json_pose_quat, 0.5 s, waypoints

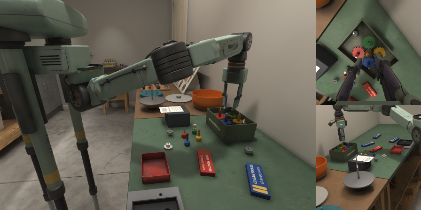R 808 12 145, -1 0 -100, 71 -70 -1, 33. Base. Camera 431 -610 382, 9 93 -35, 99 -10 -2
{"arm": {"position": [0.808, 0.012, 0.145], "rotation": [0.001, -0.923, -0.385, 0.005], "gripper": 0.033}, "base": [0.000, 0.000, 0.000]}

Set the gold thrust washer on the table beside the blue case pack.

{"arm": {"position": [0.811, 0.013, 0.099], "rotation": [0.001, -0.923, -0.385, 0.001]}}
